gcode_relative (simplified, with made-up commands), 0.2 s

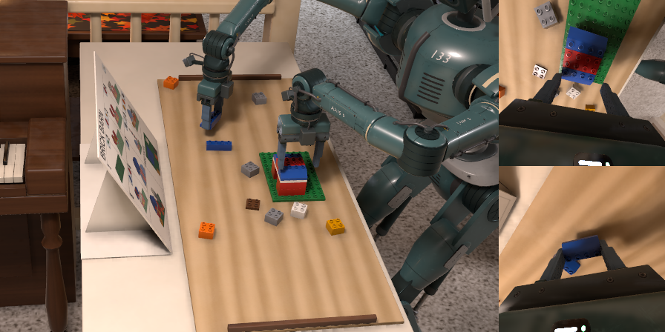R 545 -245 57, 1 1 -100, -72 -70 -1, 63. L 447 48 103, -1 0 -100, -98 21 1, 74. Base. Camera 1249 1351 1189, -37 -72 -59, -91 40 9

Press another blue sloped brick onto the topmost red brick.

T1 G91 G1 X-10.3 Y31.9 Z23.0 A0.0 B0.3 C14.2 S52.8
T2 G91 G1 X-29.9 Y27.9 Z11.7 A0.0 B-0.1 C8.2 S73.7
